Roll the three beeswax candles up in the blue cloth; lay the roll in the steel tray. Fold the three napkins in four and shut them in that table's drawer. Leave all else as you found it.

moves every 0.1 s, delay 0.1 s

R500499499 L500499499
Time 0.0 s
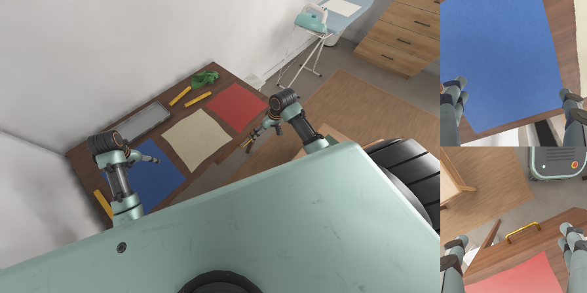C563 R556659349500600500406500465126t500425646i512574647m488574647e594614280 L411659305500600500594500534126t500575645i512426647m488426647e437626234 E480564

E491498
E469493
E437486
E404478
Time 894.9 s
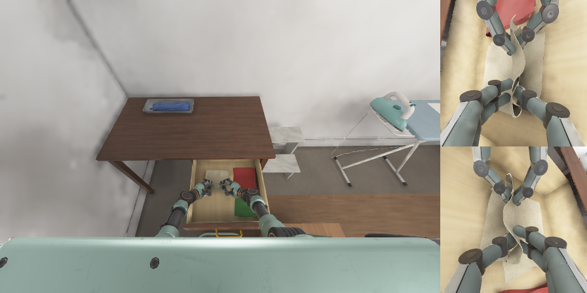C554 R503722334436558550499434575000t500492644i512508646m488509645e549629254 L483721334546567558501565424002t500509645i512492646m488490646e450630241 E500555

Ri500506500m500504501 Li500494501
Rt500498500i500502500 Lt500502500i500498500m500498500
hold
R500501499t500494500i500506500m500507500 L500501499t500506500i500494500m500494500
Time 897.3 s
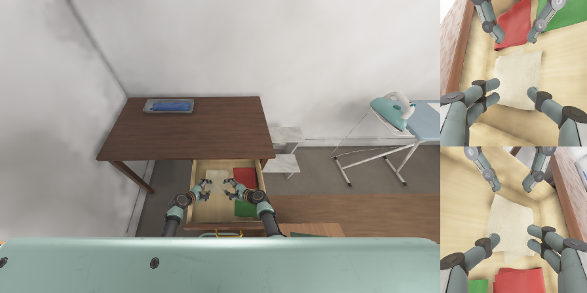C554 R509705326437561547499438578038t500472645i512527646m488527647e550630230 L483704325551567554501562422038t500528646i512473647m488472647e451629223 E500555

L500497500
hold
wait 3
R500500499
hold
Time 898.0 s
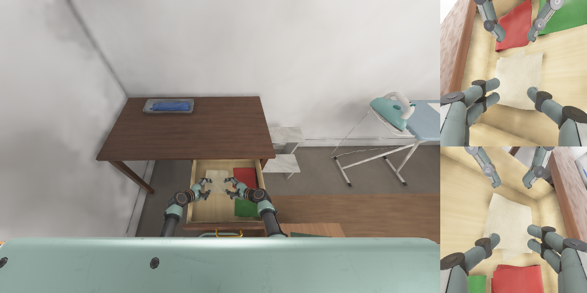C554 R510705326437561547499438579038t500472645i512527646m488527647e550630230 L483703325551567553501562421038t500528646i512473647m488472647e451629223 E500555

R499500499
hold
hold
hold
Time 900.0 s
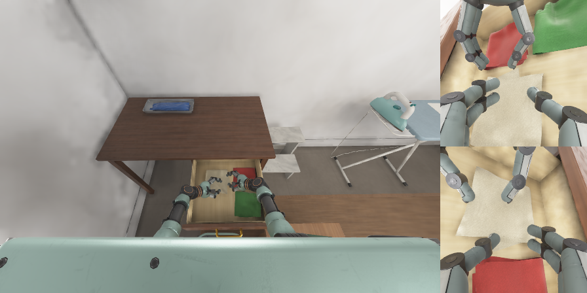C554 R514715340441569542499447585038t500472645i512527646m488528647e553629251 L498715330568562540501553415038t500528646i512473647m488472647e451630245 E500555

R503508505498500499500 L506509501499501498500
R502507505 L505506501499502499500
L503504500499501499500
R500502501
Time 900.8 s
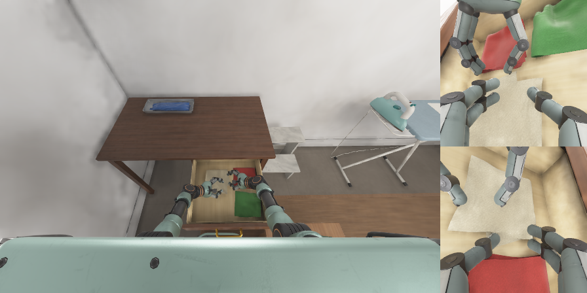C554 R515718343442570541499449586038t500472645i512527646m488528647e553629256 L500717330570561537501551414038t500528646i512473647m488472647e451629251 E500555

L500507500
L500509501
L500509500
L500508500
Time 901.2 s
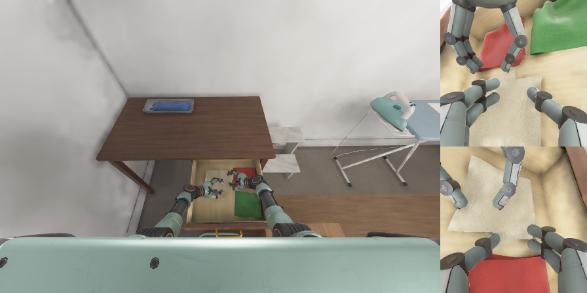C554 R515718342442570541499449586038t500472645i512527646m488528647e553629256 L500720331570561537501551414038t500528646i512473647m488472647e451628254 E500555

L500508500
L500506501
L500503499
hold
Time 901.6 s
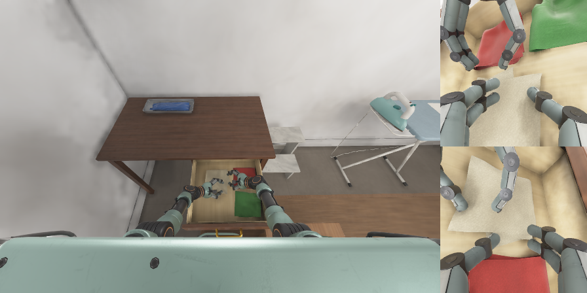C554 R515718342442570541499449586038t500472645i512527646m488528647e553629256 L500722331570561537501551414038t500528646i512473647m488472647e451628257 E500555

hold
L500502500
L500503500
hold
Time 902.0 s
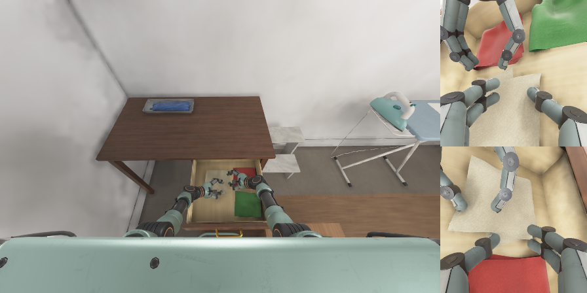C554 R515718342442570541499449586038t500472645i512527646m488528647e553629256 L500722331570561537501551414038t500528646i512473647m488472647e450628257 E500555

hold
hold
R500502500
R499505500499501500500 L500503500
R499508501497501500500
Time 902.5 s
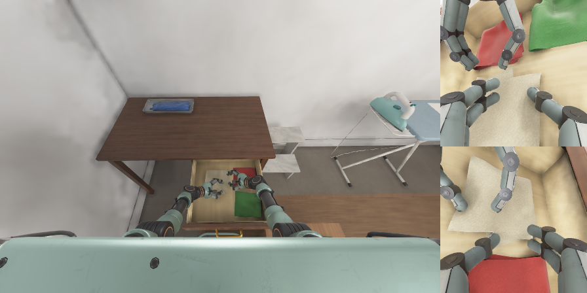C554 R515719343442570541499449586038t500472645i512527646m488528647e553628257 L500723331570561537501551414038t500528646i512473647m488472647e450628258 E500555

R498510502496500500500
R499510503497500499500
R500509502497500499500 L500503499
R499506501 L500503499
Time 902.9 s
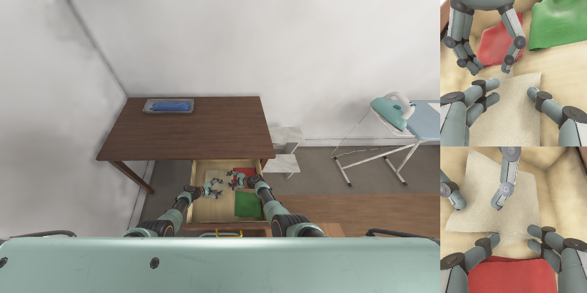C555 R514722343442573537499454589038t500472645i512527646m488528647e553626264 L500723331570561537501551414038t500528646i512473647m488472647e450628258 E500555

R500504500
R500503500 L500503500
R500503500
R500503500
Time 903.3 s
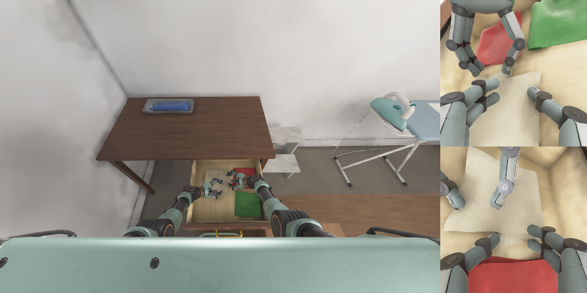C554 R514723344442573537499454589038t500472645i512527646m488528647e553626266 L500723331570561537501551414038t500528646i512473647m488472647e450627259 E500555

R500503499 L500503500
R500503499
hold
L500503500t500501500
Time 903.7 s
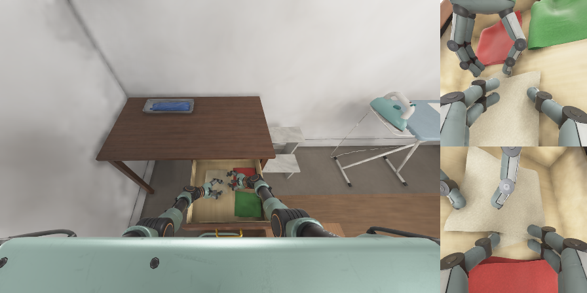C554 R514724343442573537499454589038t500472645i512527646m488528647e553626266 L500724331570561537501551414038t500528645i512473647m488472647e450627260 E500555

Rt500499500
hold
Lt500502500
R500502499 L500503500
R499503497
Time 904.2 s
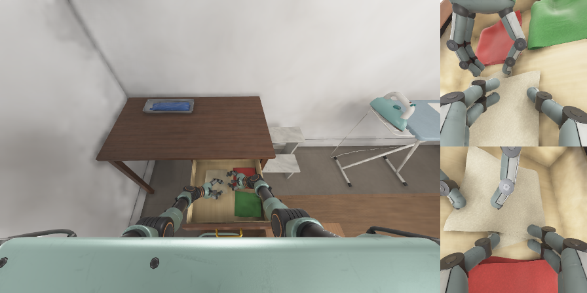C554 R514724343442573537499454589039t500472645i512527646m488528647e553626266 L500724331570561537501551414038t500528645i512473647m488472647e450627261 E500555

R499503496
R499503495 L500503499t500503501
R499503494t500498501
R499503494
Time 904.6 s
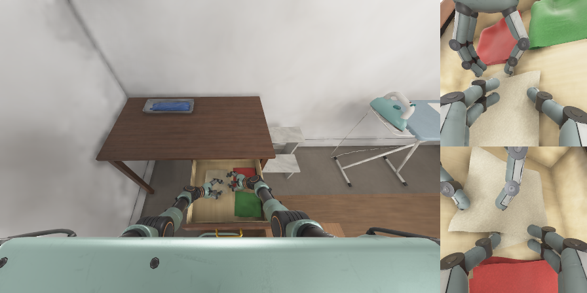C554 R514724341443573537499454589037t500474645i512527646m488528647e553626264 L500724331570561537501551414038t500528645i512473647m488472647e450627261 E500555

R498502494t500496501
R498503492 Lt500503501
R499503492t500495501
R499503493
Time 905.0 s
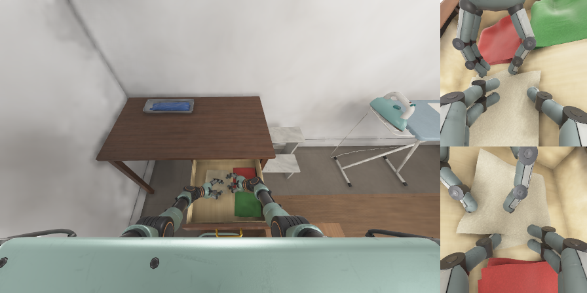C554 R514724339443573537499454589036t500474645i512527646m488528647e553627260 L500724331570561537501551414038t500528645i512473647m488472647e450627261 E500555

R498503492t500494501 Lt500504501
R498503492t500494502
R499503492t500493502
R499503493
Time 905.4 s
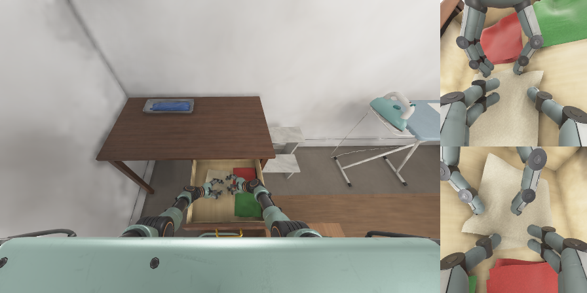C554 R513724337443573537499454589037t500474645i512527646m488528647e552628257 L500724331570561537501551414038t500528645i512473647m488472647e450627261 E500555

R498503493t500492501
R498503493499500500500t500492501
R499503494 L500503499t500505501
R499503495
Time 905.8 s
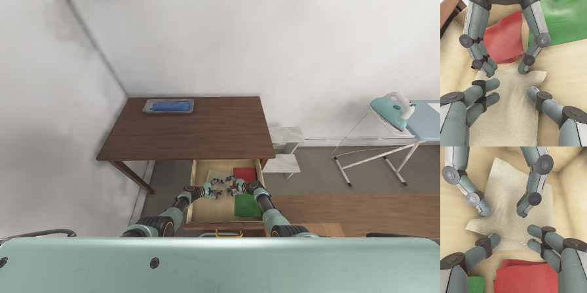C554 R513724335443573537499455589038t500472645i512527646m488528647e552629255 L500724331570561537501551414039t500528645i512473647m488472647e450627261 E500555

Rt500492501
hold
hold
R500500498t500493502 L501499499
R500495498t500493502 L501494499
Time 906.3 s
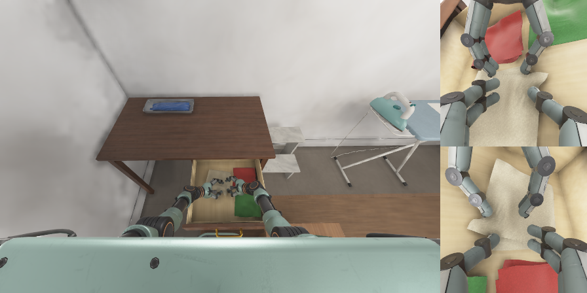C554 R513724334443573537499455589039t500471645i512527646m488528647e552629253 L500724331570561537501551414039t500529646i512473647m488472647e450627259 E500555

R499491498 L501490499
R499488499501500501500t500501500 L500489499501500500500t500498500
R500486498502500501500t500505499 L496487498501499502500t500497499
R501485497504499501500t500506498 L491484497502498504500t500497499
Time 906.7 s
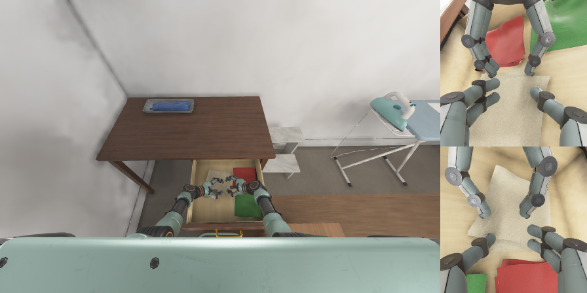C554 R513719333442573537499454589044t500466647i512527646m488528647e551630247 L500719331569561538501552414042t500532646i512473647m488472647e451629250 E500555

R501484494504499501500t500504499 L486482496502497504500
R501483492504499501500 L482481495502497504500t500499500
R501483491504500501500 L480481494502497504500
R501483492504500501500 L481482494502498504500
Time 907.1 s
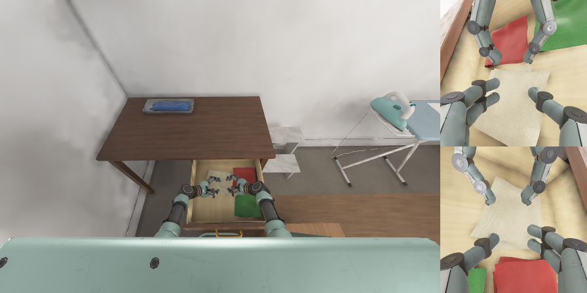C554 R513710331441569541499449586039t500471646i512527646m488528647e551630238 L492709329563565543501554416039t500529645i512473647m488472647e451630237 E500555

R502484493503500500500 L484483495502498503500
R503484494503500499500 L486483496502497503500
R504484494503501499500 L488484496502497504500
R504485494503501499500 L489485496502498503500
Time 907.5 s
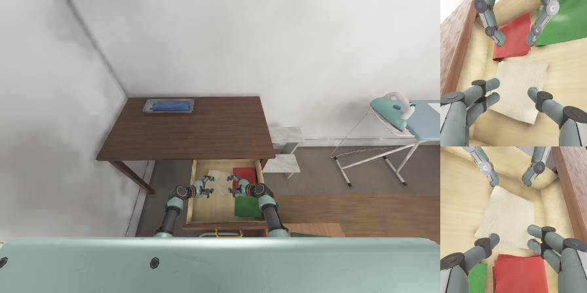C554 R514704328441568544499445584039t500471646i512527646m488528647e551630230 L486702327558567546501556417039t500529646i512473647m488472647e450630228 E500555

R504487494502501499500 L490487496501498503500
R503490495502501499500 L492490497501498502500
R502495498 L496494499501499501500
R501499499
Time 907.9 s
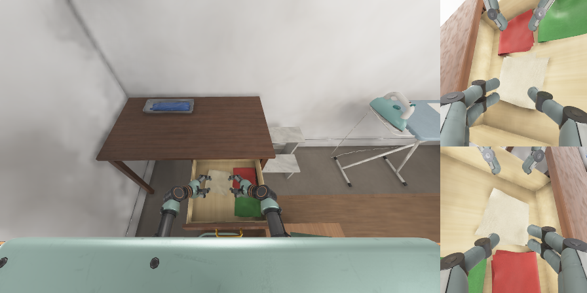C554 R516698327443568547499443582039t500471646i512527646m488528647e550629226 L482696326554568549501558418039t500529646i512473647m488472647e449629224 E500555

hold
hold
R505495492501500499500t500504500i500497500m500496500 L497497498500500501500t500504500i500496500m500496500
R510487484501501498500t500505500i500496500m500495500 L494493497500499501500t500512500i500487500m500487500
